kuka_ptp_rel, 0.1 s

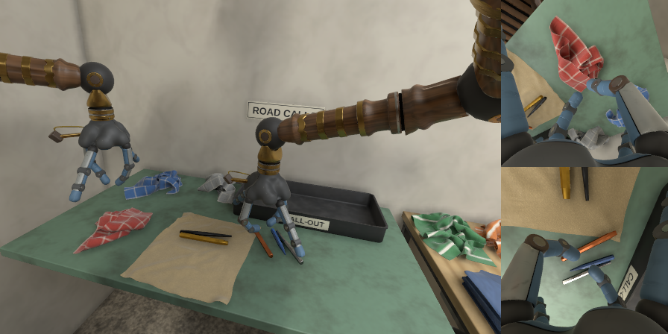R joints 37 70 -116 104 63 -72 115, 567 -95 57, 0 0 -100, 77 -63 0, 28, tips 0 -24 163, 146 0 158, 0 24 163, -146 0 158. L joints 78 71 -109 122 64 -84 -31, 509 359 158, 0 -1 -100, -18 98 0, 18, tips 0 19 179, 146 0 158, 0 -19 179, -143 0 160. Torso joints 480. Base. Camera -42 -196 485, 90 22 -36, 26 -96 6

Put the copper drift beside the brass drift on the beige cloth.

R: PTP_REL {A1 0.04, A2 -0.12, A3 -0.09, A4 -0.16, A5 -0.11, A6 0.11, A7 -0.10}
R: GRIP(28.5)
L: GRIP(17.9)
